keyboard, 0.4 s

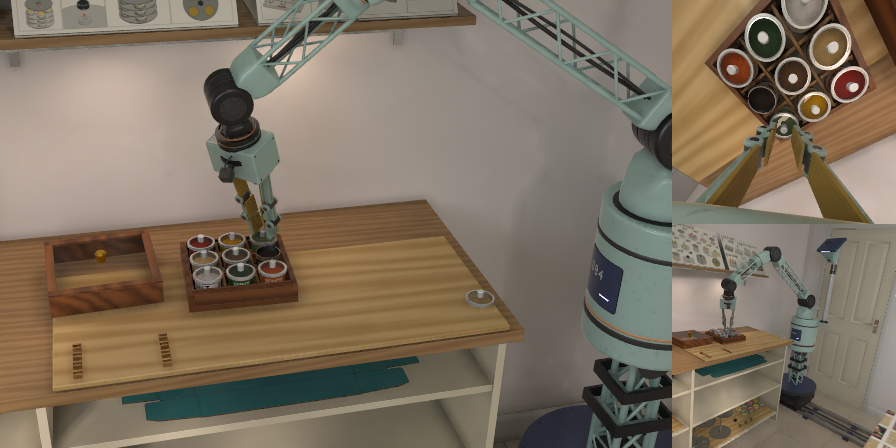R -136 963 1791, 16 95 26, -85 0 53, 31. Camera 1066, 1 47 88, 100 -2 0

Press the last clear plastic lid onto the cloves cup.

> d1 r8
